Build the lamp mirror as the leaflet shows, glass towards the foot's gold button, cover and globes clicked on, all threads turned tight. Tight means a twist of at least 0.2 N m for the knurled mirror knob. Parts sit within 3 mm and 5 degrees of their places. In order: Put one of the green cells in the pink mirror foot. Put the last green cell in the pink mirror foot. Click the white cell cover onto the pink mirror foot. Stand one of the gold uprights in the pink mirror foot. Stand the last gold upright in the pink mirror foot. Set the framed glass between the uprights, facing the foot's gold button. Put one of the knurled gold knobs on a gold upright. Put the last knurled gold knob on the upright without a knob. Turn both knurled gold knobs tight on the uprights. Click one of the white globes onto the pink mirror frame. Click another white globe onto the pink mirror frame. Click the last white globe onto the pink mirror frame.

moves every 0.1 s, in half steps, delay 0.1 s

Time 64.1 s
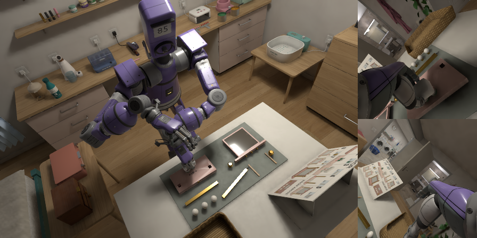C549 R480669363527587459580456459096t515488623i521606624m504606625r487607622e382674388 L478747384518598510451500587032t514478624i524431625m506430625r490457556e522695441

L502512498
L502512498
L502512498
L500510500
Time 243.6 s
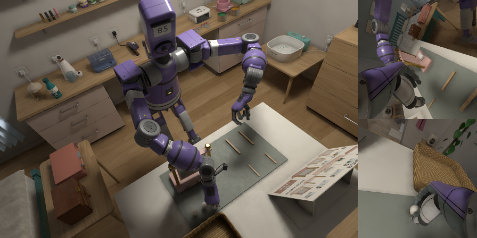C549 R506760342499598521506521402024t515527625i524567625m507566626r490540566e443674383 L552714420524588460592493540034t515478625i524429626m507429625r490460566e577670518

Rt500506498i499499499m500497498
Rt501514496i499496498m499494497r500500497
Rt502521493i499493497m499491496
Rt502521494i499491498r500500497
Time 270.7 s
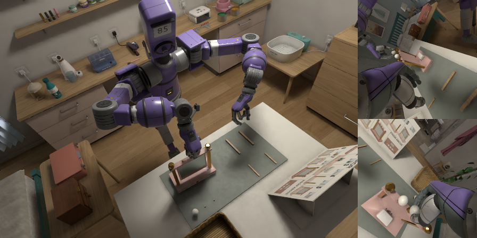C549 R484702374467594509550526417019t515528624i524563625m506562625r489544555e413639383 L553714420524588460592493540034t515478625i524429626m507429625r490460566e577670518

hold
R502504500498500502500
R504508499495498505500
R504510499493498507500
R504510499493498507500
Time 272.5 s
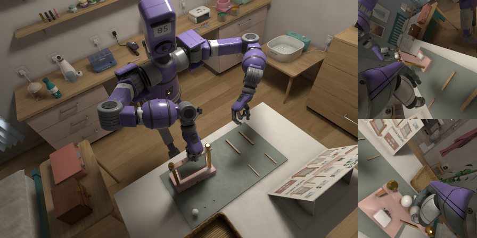C549 R485707374462593504550524417018t513528624i523562625m505561624r489544555e417641383 L552714420524588460592493540034t515478625i524429626m507429625r490460566e577670518

R498524500
hold
R496526503
R496526503
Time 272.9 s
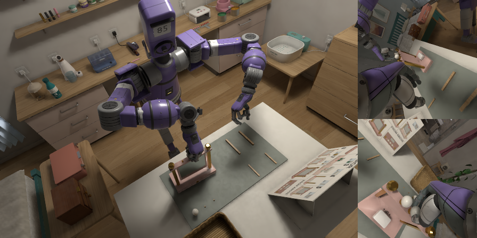C549 R485708373462593503550523417018t512527624i523560624m505561624r489544555e417641382 L552714420524588460592493540034t515478625i524429626m507429625r490460566e577670518

hold
R496526501
hold
hold
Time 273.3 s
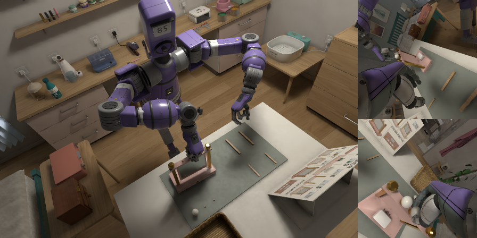C549 R485708374462593503550523417018t510526624i523559624m505560624r489544555e418641382 L552714420524588460592493540034t515478625i524429626m507429625r490460566e577670518

hold
hold
R496518501t506525493i499492497m500490497
R494510501t502506499i500498499m500497499
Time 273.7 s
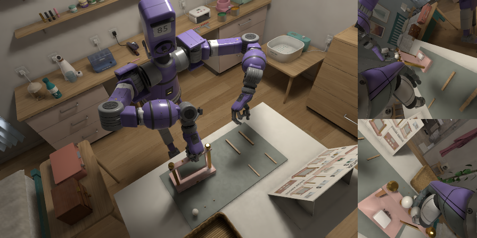C549 R485708374462593503550523417018t510526624i523558624m505560624r489544555e418641382 L552714420524588460592493540034t515478625i524429626m507429625r490460566e577670518

R496506501t500499500i500501500m500501500
R496502501t500499500i500501500m500501500
R496498501t500499500i500502500m500502500
R496496501t500499500i500503500m500503500
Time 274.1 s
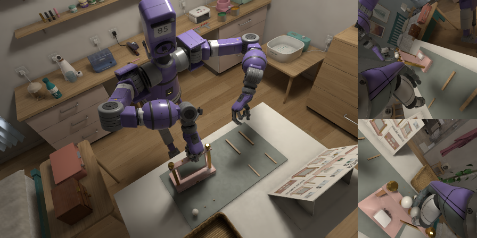C549 R485708374462592504550524417022t510523624i523560624m505561624r489544555e417641382 L553714420524588460592493540034t515478625i524429626m507429625r490460566e577671518

R498496498t501495500i500509501m500508501r500499502
Rt503497500i500510500m501508501r501497506
Rt504499500i500508500r501497506
Ri500503500r500498506
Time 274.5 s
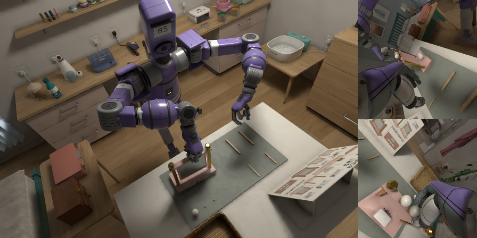C549 R485707374462592504550524417033t511520624i523569625m505569625r490542558e417641383 L552713420524588460592493540034t515478625i524429626m507429625r490460566e577670518

Rt502501500m501501500r500500505
hold
R502498500t501497500i500503500m501504500r500500502
R504480499t501493500i500507500m500508500
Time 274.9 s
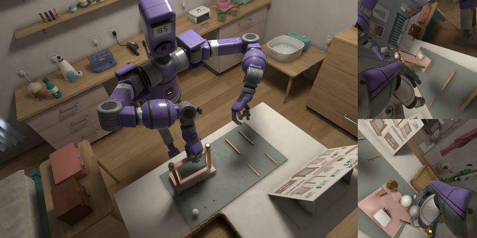C549 R485707374462592504550524417035t514521624i523572625m506571625r490541565e417641383 L553714420524588460592493540034t515478625i524429626m507429625r490460566e577670518

R507462493502496500500
R503462469509490494500
R496478440515484491500
R495512420516480489500
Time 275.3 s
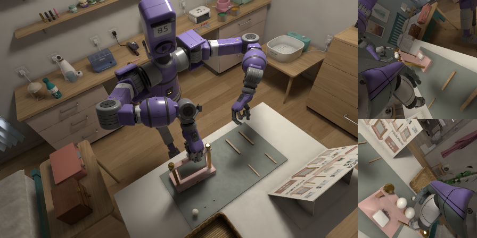C549 R486701371463593505553526419049t515515624i523579625m506579625r490540566e415640383 L553714420524588460592493540034t515478625i524429626m507429625r490460566e577670518

R501544417514480488500e480542489
R505566422510480486500e486546490
R506572428506480487500e494544491
R503578433504480485500
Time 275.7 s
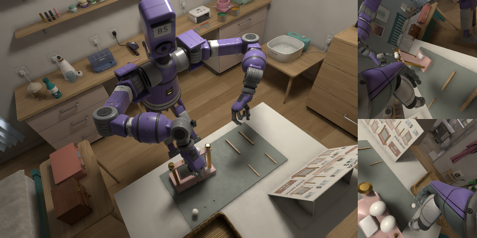C549 R486708354470595510566529431049t515514624i523579625m506579625r490540566e410648381 L552714420524588460592493540034t515478625i524429626m507429625r490460566e577671518

R502582437504482485500
R498586439501482484500
R493586444497482480500
R487586447494482479500
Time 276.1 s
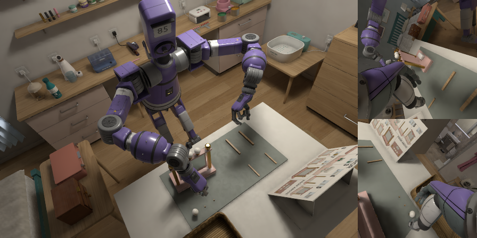C549 R487725341479597510578523442050t515514624i523579625m506579625r490540566e410659379 L552714420524588460592493540034t515478625i524429626m507429625r490460566e577671518

R482588450492482477500
R481582459492484477500e485554505
R481572471491488479500
R489558484494492487500
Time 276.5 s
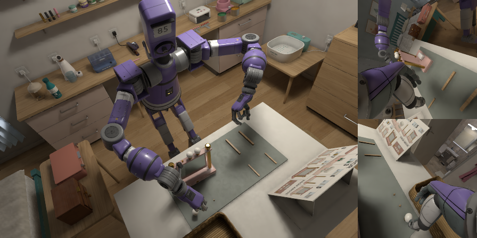C549 R484743330493600504587508452050t515514624i523579625m506579625r490540566e407672380 L552714420524588460592493540034t515478625i524429626m507429625r490460566e577671518

R495544495497496494500
R500524498
hold
hold
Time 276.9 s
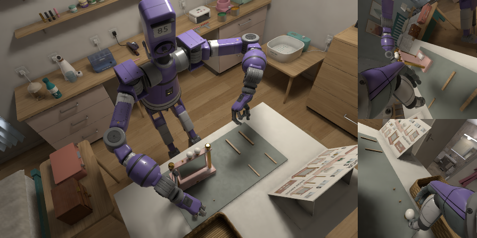C549 R482752328499600501589501455050t515514624i523579625m506579625r490540566e407678381 L553714420524588460592493540034t515478625i524429626m507429625r490460566e577671518

hold
hold
R500520502t500504500i500498500m500498500
R500540502498500498500t500506500i500495500m500496500
R500544502
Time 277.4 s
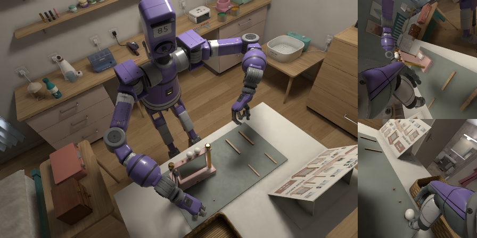C549 R483753328499600500589501455048t515515624i523579625m506579625r490540566e407679381 L552714420524588460592493540034t515478625i524429626m507429625r490460566e577670518

R500530500t500504500i500496500m500496500
R500516500t500503500i500496500m500496500
Rt500503500i500496500m500496500
R500502500t500503500i500496500m500496500
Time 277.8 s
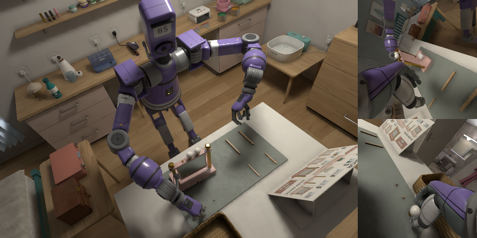C549 R483760328500600500589500455037t515521624i523573625m506573625r490540566e408683381 L552714420524588460592493540034t515478625i524429626m507429625r490460566e577671518

Rt500503500i500496500m500496500
R500500500t500504500i500496500m500496500
Ri500496500m500496500
Rt500504500i500496500m500496500
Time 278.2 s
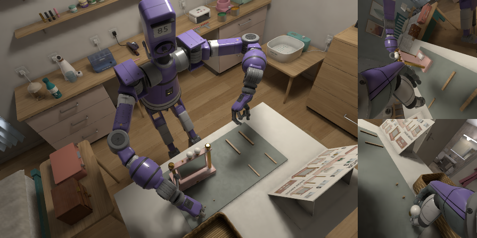C549 R483760328500600499589500455028t515525624i523567625m506568625r490540566e408683381 L552714420524588460592493540034t515478625i524429626m507429625r490460566e577671518

Rt500504500i500496500m500496500
Rt500501500i500496500m500496500
Rt500503500i500499500m500499500
Rt501511497i499497498m500497498r500500498
Rt501519494i499494497m500494497r500500497
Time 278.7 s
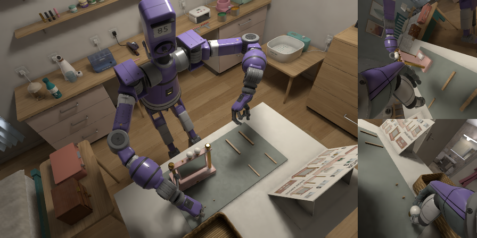C549 R483760328500600499589500455022t515526625i524563625m506564625r490540566e408683381 L552714420524588460592493540034t515478625i524429626m507429625r490460566e577671518

Rt501520494i499492498m500492497r500500497
Ri499491498m500491497r500500497
R500496500t501517495i499490498m500490497r500500497
R500478500502502502500m499490496r500500497
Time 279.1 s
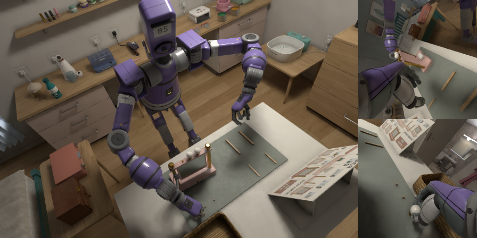C549 R483760328500600499589500455019t515530624i524563625m506565625r490540562e408683381 L552714420524588460592493540034t515478625i524429626m507429625r490460566e577671518

R502452500507506505500r500501497
R509426503511512508500e507448491
R511410506516516512500t502518494r500501498e513438490
R510402513516518512500
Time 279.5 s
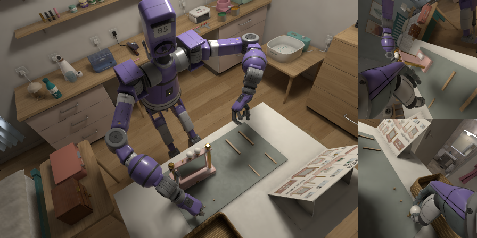C549 R483751328497600504587505451018t515530624i524562625m506564625r490541558e408677380 L552714420524588460592493540034t515478625i524429626m507429625r490460566e577670518

R505402519516518512500r500501498
R499402529511518508500
R494404537509518507500
R490410548505516503500e467446507
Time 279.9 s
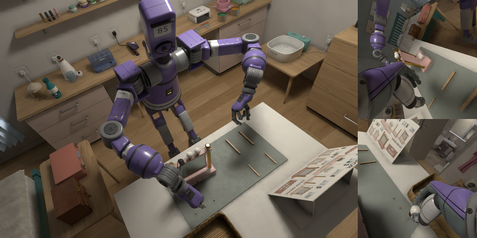C549 R484730333491598515579516441018t515530624i524562625m506564625r490542556e408665379 L553714420524588460592493540034t515478625i524429626m507429625r490460566e577670518

R487416555502514500500e456448513
R480420564498512498500
R477426571494512499500
R476434579489512496500
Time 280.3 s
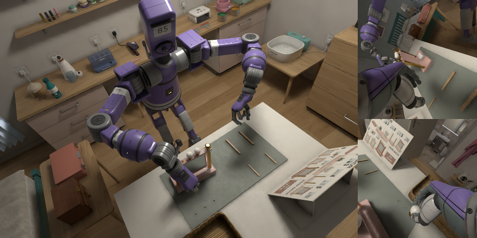C549 R481712344492598517572517433018t515530624i524562625m506564625r490542556e398655382 L553714420524588460592493540034t515478625i524429626m507429625r490460566e577670518

R477442585485510494500
R480456586483508495500
R485472583481506493500
R492498560483504495500
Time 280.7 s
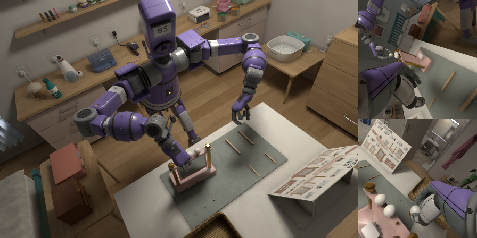C549 R476699361497600506567507426018t515530624i524562625m506564625r490542556e386651387 L552714420524588460592493539034t515478625i524429626m507429625r490460566e577670518

R497520531489502498500e490504504
R500520512e498502500
Re500498500
hold
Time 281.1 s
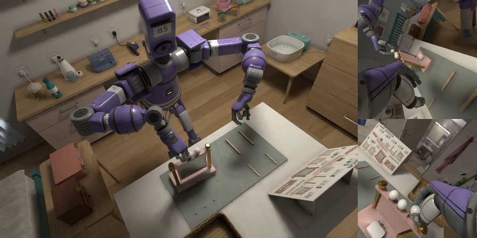C549 R475701370500600497565498424018t515530624i524562625m506564625r490542556e383651389 L552714420524588460592493539034t515478625i524429626m507429625r490460566e577670518

hold
hold
hold
R500502500
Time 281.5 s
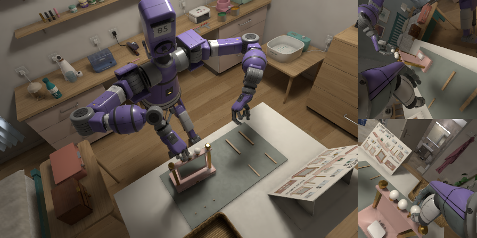C549 R475701370500600497565498424018t515530624i524562625m506564625r490542556e383651389 L553714420524588460592493540034t515478625i524429626m507429625r490460566e577670518

R500506500500500498500
R498510500501500496500
R496512501501500494500
R498512500
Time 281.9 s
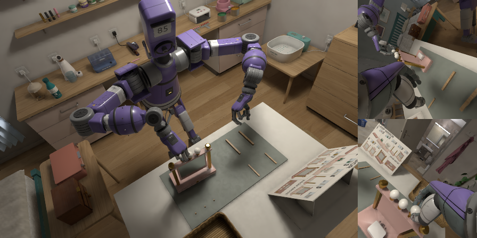C549 R475702370502600498565497424018t515530624i524562625m506564625r490542556e383652389 L553714420524588460592493540034t515478625i524429626m507429625r490460566e577670518

R498512500500500498500
R500510500
R500510500
R500512500
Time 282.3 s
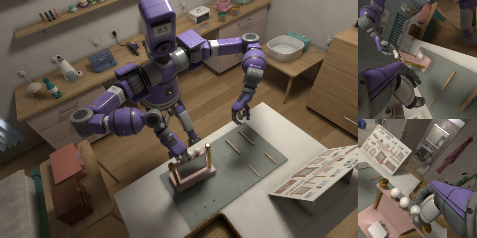C549 R475705370503600498565496424018t515530624i524562625m506564625r490542556e381654389 L552714420524588460592493540034t515478625i524429626m507429625r490460566e577670518

R500510500
hold
Ri498491496r500501500
hold
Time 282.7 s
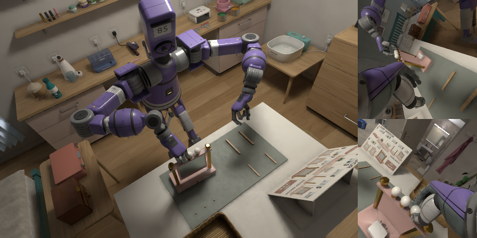C549 R475706370503600498565496424018t515530624i524562625m506564625r490542556e381654389 L552714420524588460592493540034t515478625i524429626m507429625r490460566e577670518

hold
R500504500t503527489i498486495m500486494
R500510502t504531487i497484494m500484492
R500514502t504532486i497483494m500483492
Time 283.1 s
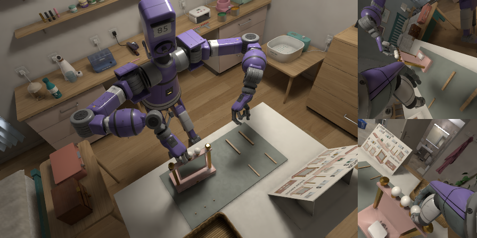C549 R475707370503600497565496424017t515530624i524562624m506564625r490543556e381654389 L552714420524588460592493540034t515478625i524429626m507429625r490460566e577670518

R500520500
R500524500
R500526500
R500528500
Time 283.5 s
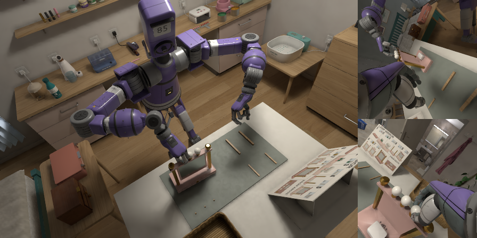C549 R475707370504600497565495424017t515530624i523562625m506564625r490543556e381655389 L552714420524588460592493540034t515478625i524429626m507429625r490460566e577670518

hold
R500530502
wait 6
R498524502t503524492i499489497m500488496
R498518502t501507498i500497499m500496499
R500514500t500499500i500501500m500501500
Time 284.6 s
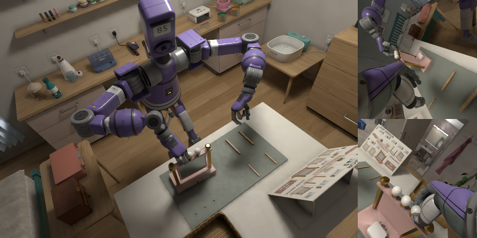C549 R475707370504600497565495424018t515530623i523562625m506564625r490543556e381655389 L552714420524588460592493540034t515478625i524429626m507429625r490460566e577670518

R500510500t500499500i499501500
R500508500t500499500i499502500m500502500
R500504502t500499500i500502500m500502500
Rt500495500i500506500m500506500r500499502
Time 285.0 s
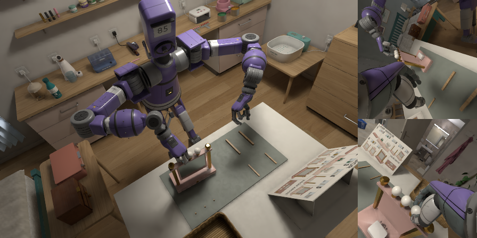C549 R475707370503600497565496424023t515527624i523564625m506566625r490543556e381655389 L553714420524588460592493540034t515478625i524429626m507429625r490460566e577670518

R500502500t500494500i500508500m500507500r500499505
Rr500499505
Rt500498501i501502501m500501501r500499505
Rr500499505
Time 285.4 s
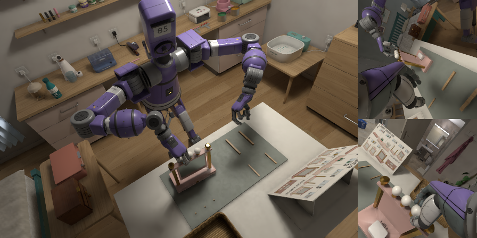C549 R475707370503600498565496424035t515522624i523572625m506573625r490542560e381655389 L553713420524588460592493540034t515478625i524429626m507429625r490460566e577670518

Rt501501500r500499504
R500498500
R500476500500502498500r500499501
R500450500495502497500
